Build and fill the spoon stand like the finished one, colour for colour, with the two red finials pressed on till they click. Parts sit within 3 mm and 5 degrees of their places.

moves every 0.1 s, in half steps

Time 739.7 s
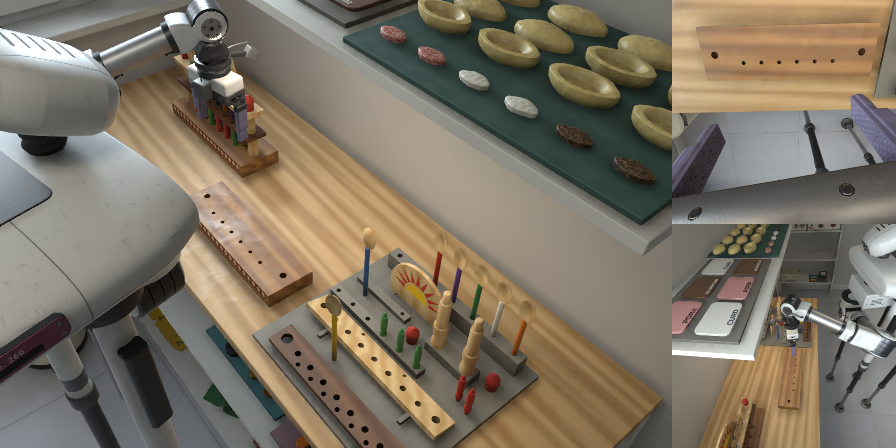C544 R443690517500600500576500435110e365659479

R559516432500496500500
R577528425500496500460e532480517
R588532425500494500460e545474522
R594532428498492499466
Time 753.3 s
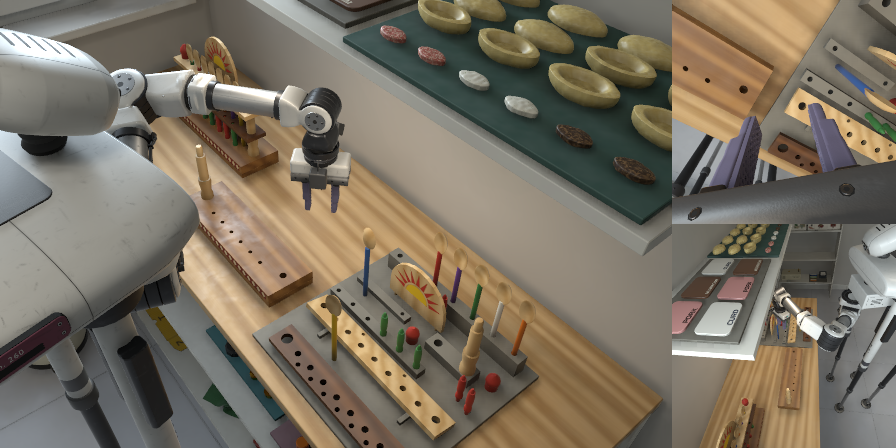C544 R495718484500600501599500485042e407663502

R593502414498512499500
R595502415501512498500
R594504417501512498500
R594506417498510499500
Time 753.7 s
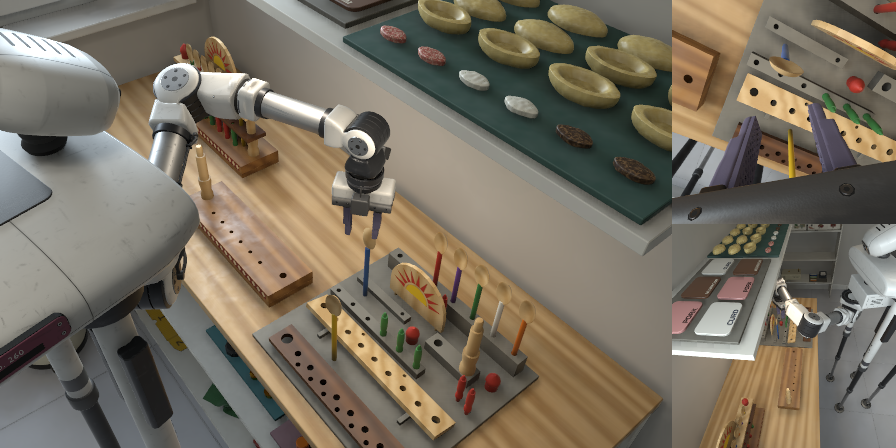C544 R515719466500600501597500476042e432661502

R594506417498510499500e621520480
R594506417501510498500e623534474
R594506417501510498500
R592506416500510500500
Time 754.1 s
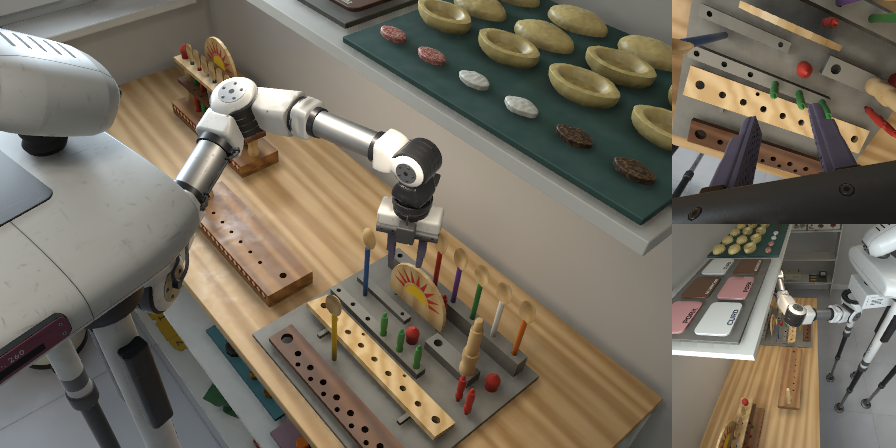C544 R535720449500600500595500469042e458665496

R592506416500510500500
R593508419499508497500
R588510425499506497500
R576512433501506498500
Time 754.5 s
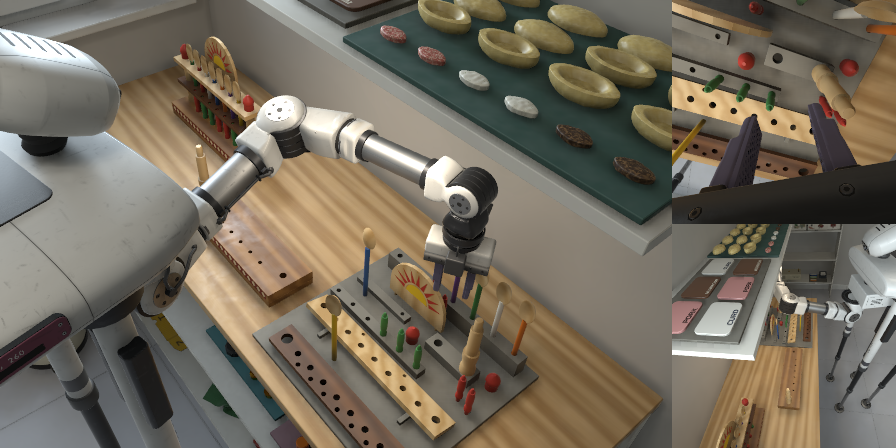C544 R555722432500600500593500464042e480667483

R561514446
R543516462501502498500
R527512479
R512506492498502499500
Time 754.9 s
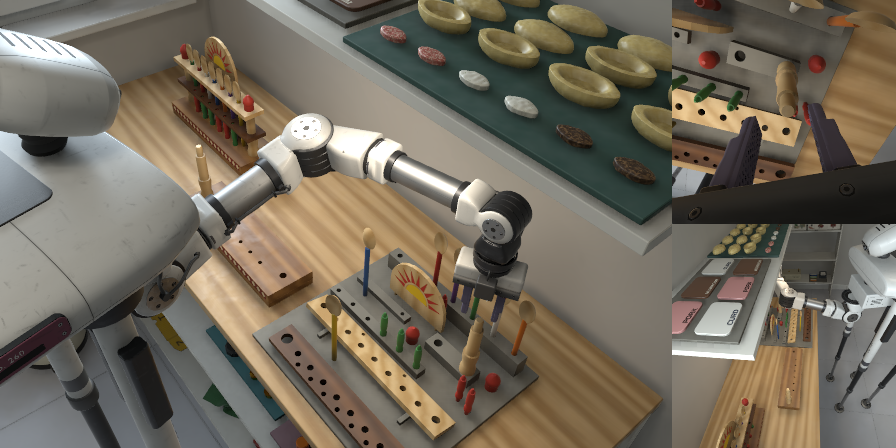C544 R565724423500600500593500462042e489670474

hold
R499500502
hold
hold
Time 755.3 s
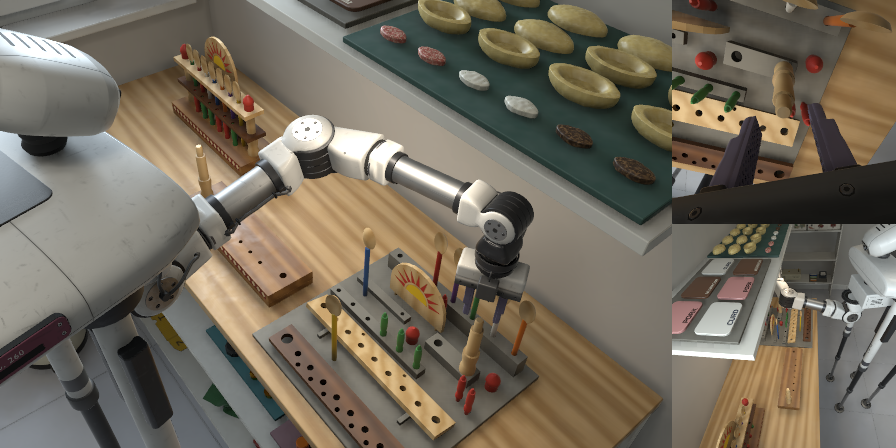C544 R565725423500600500592500461042e490670474

R500512500
R500526500
R499548502
R499560502
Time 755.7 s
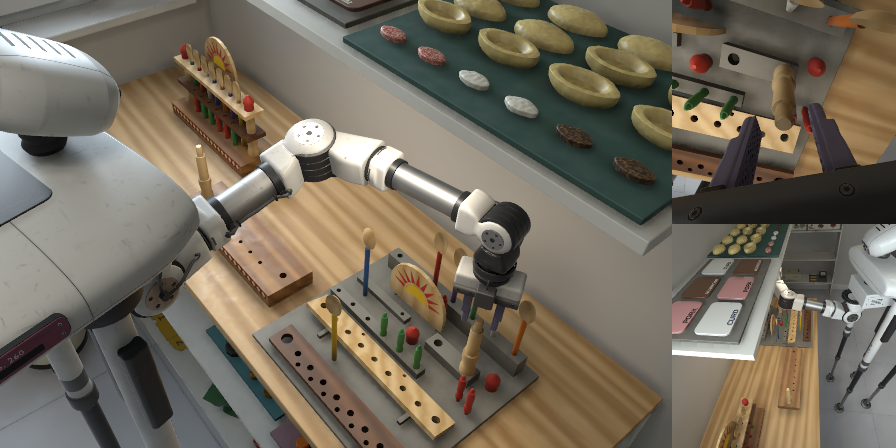C544 R565732424500600500592500461042e490672475

R500564500
R500558500
R499546497
R500536500
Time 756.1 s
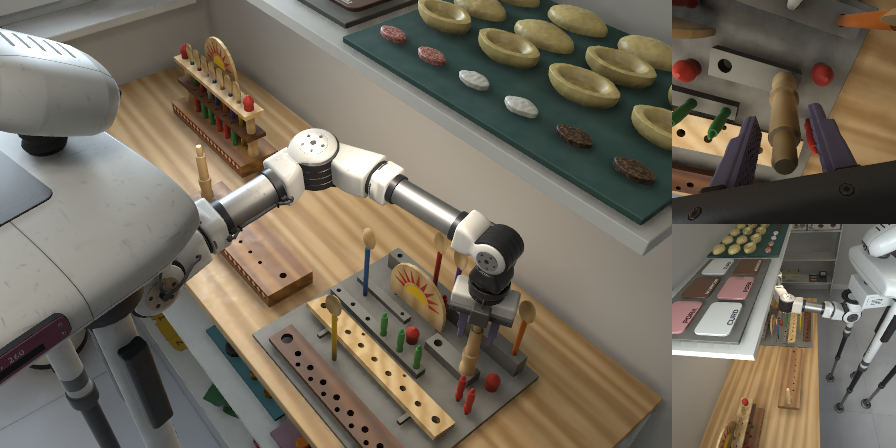C544 R565743423500600500592500461042e491678476

R500522500
R500512500
R500506500
hold
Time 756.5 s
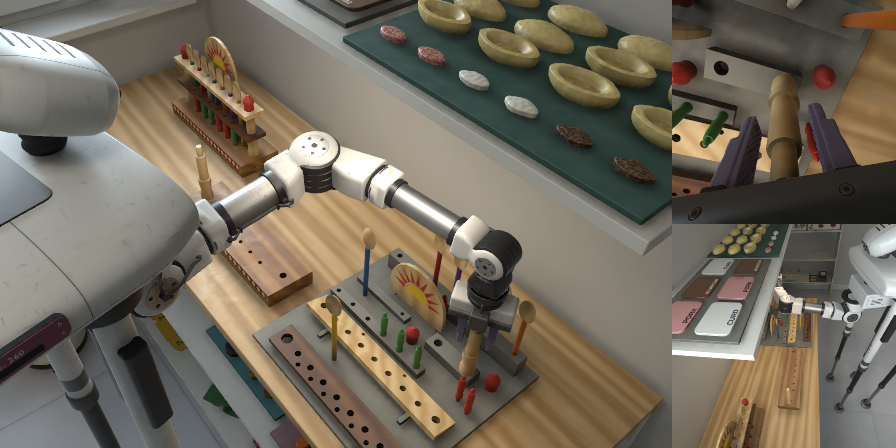C544 R565745423500600499592499461042e491680476

hold
R500500500500500500460
R500500500500500500460
R500500500500500500460
R500500500500500500463
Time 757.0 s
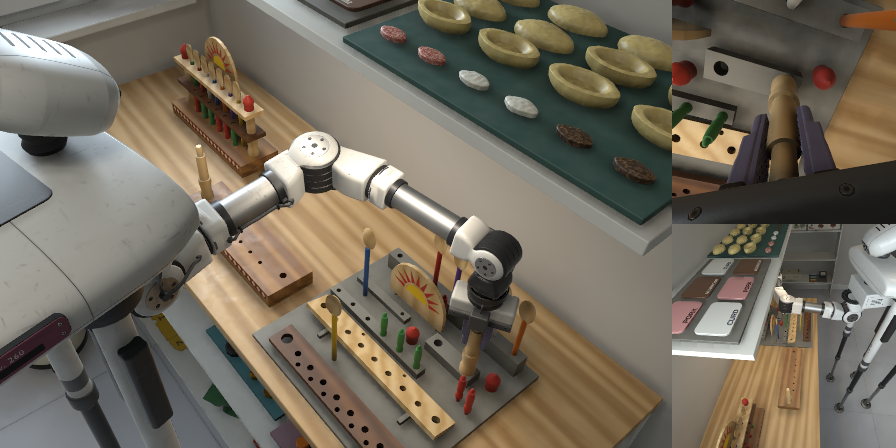C544 R565745423500600499592499461024e491680476

hold
hold
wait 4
R500480500
R500458500
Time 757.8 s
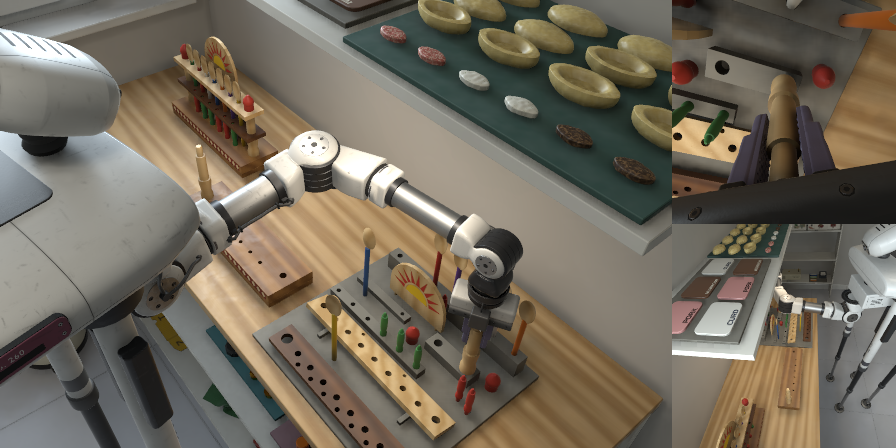C544 R565743423500600500592500461023e491679476

R500442500
R497440503
R482442516
R464444532
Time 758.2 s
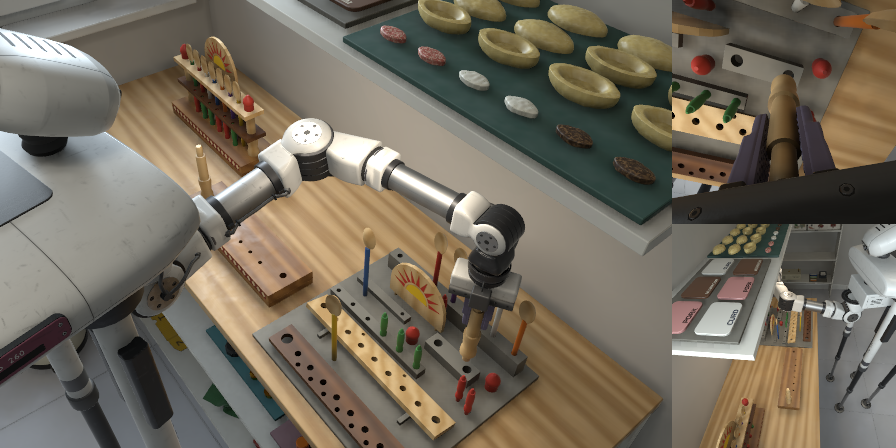C544 R562731425501600500592499461023e489673477

R438460556
R416476574
R406490583
R405494585
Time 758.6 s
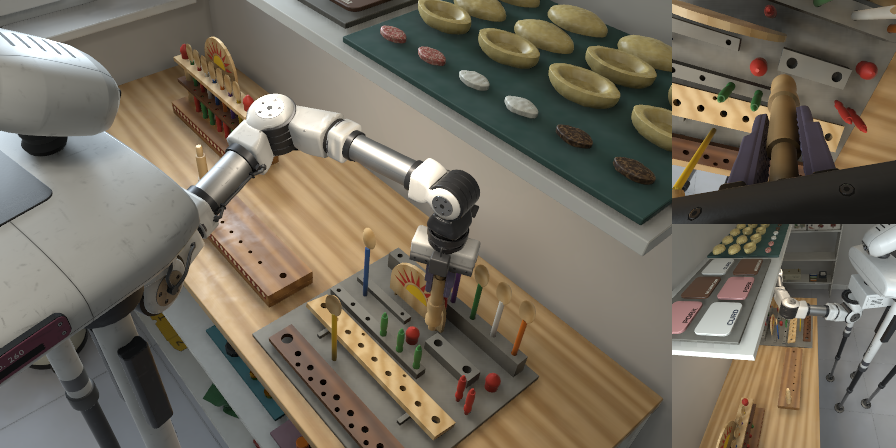C544 R545726441501600500592499461023e472669490

R403498584
R402502583
R398504577
R394508571
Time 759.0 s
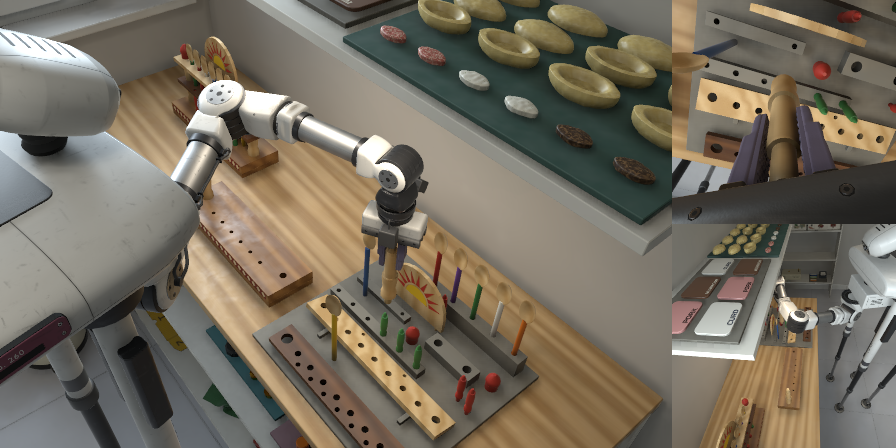C544 R524726457501600500592499461023e448669501

R391510563
R388512559
R386514559
R387514557
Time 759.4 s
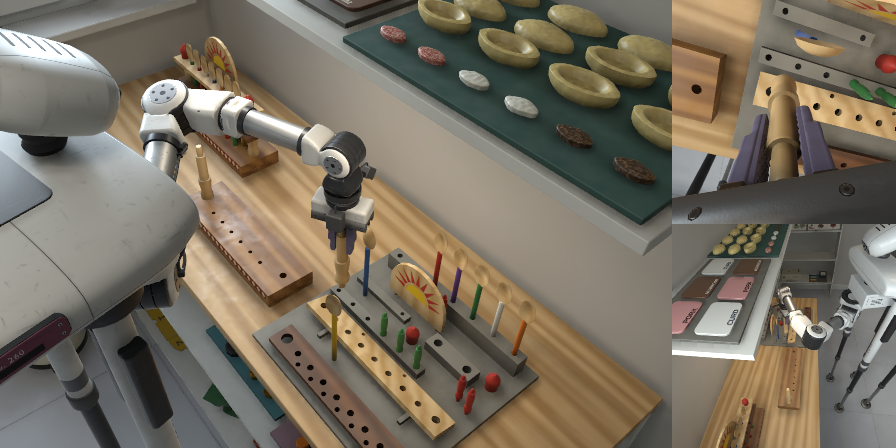C544 R500729469501600500592499461023e421672506

R387516557
R390516554
R401518550
R418520542
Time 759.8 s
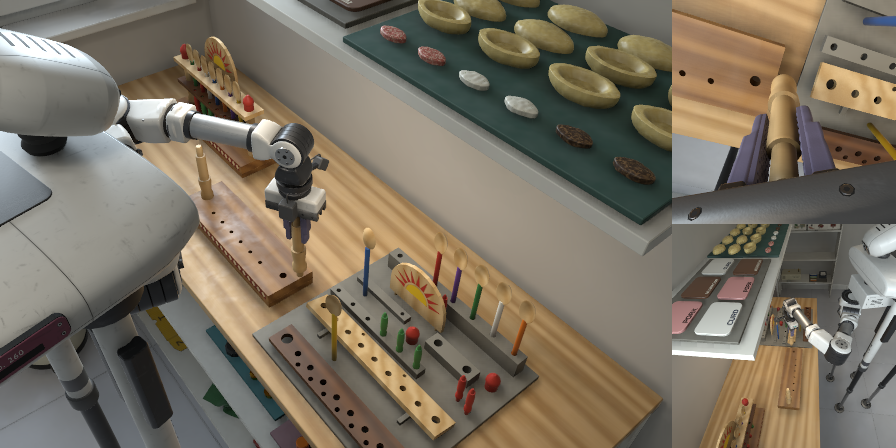C544 R479733480501600500592499461023e393677502

R438520531
R458516521
R480510511
R494504504
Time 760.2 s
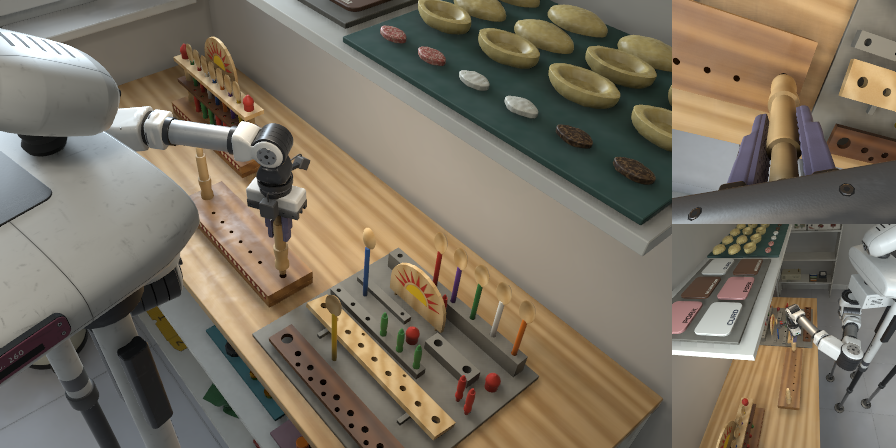C544 R471736484500600500592500461023e381680497

hold
hold
R500504500
R502510501
R502514501
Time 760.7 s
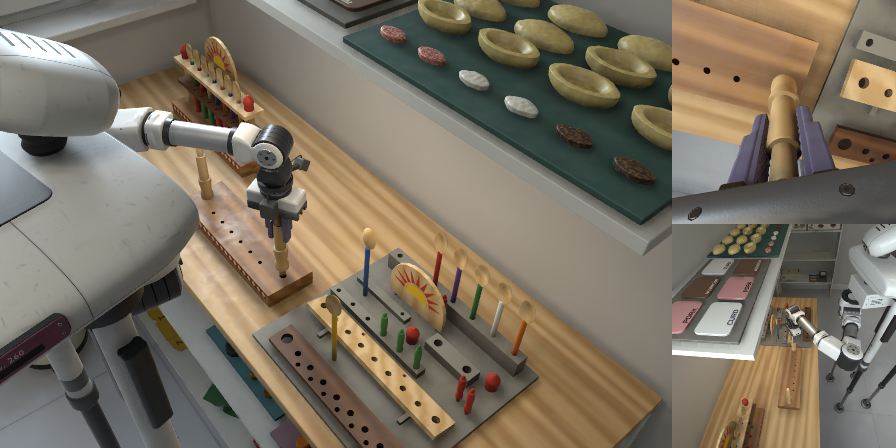C544 R471737484500600500592500461023e381680498

R500514500
R500516500
R500518500
R500520500
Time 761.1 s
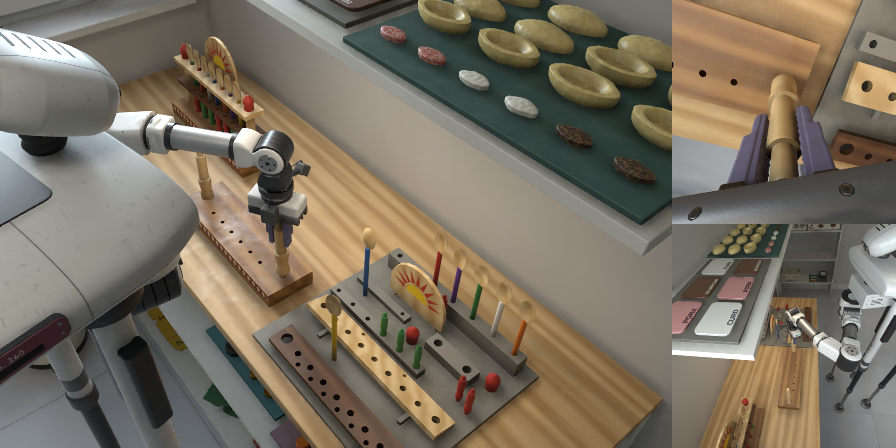C544 R471740484500600499592500461023e381682498

R500520500
R500516500
R500512500
R500506500
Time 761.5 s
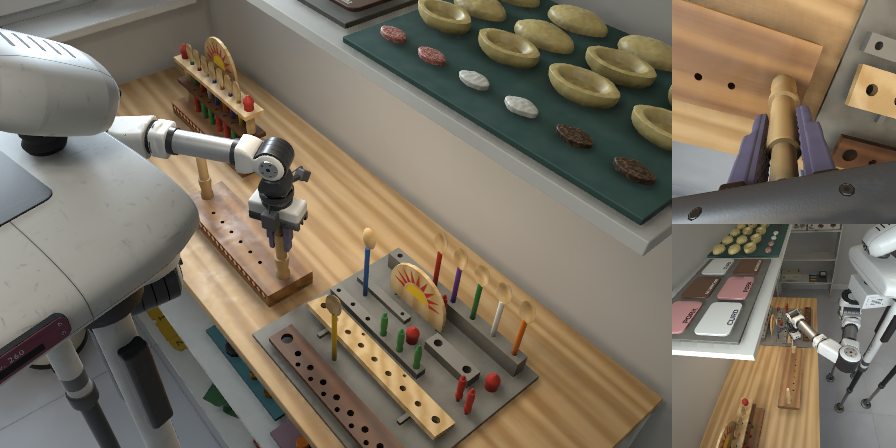C544 R471744484500600500592500461023e381684498

hold
hold
R500502500500500500512
hold
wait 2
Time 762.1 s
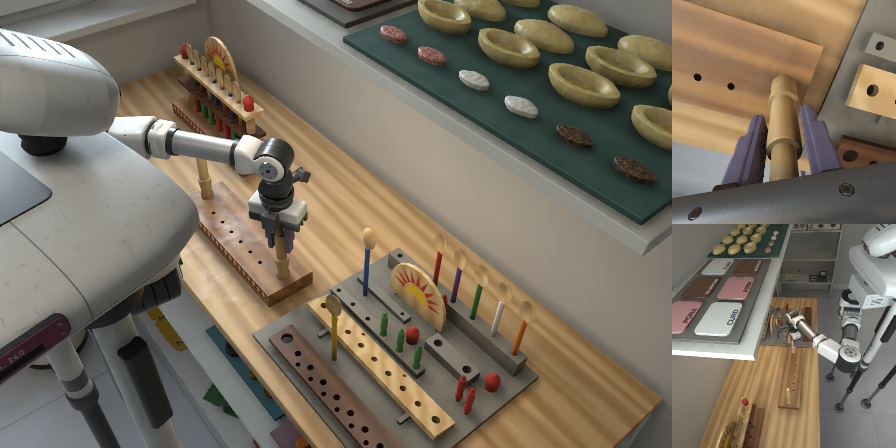C544 R471744484500600500592500461035e381684498

hold
hold
R500488500
R500466500
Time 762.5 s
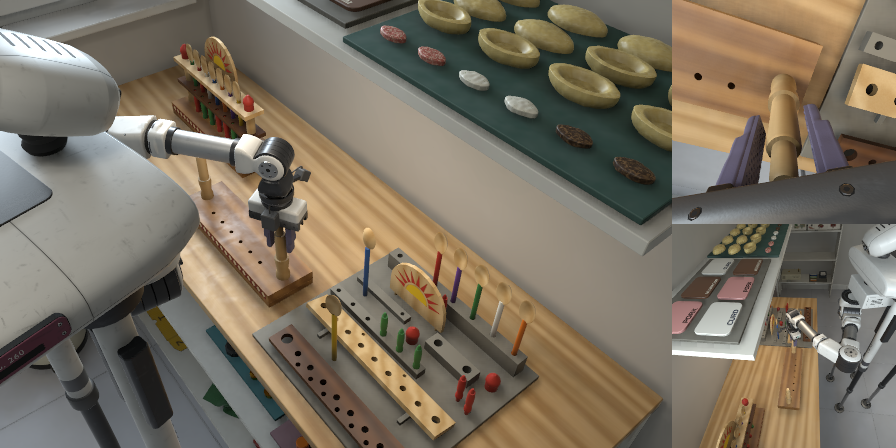C544 R471742484500600500592500461035e381683498

R500444500
R500432500
R501428498
R503428497
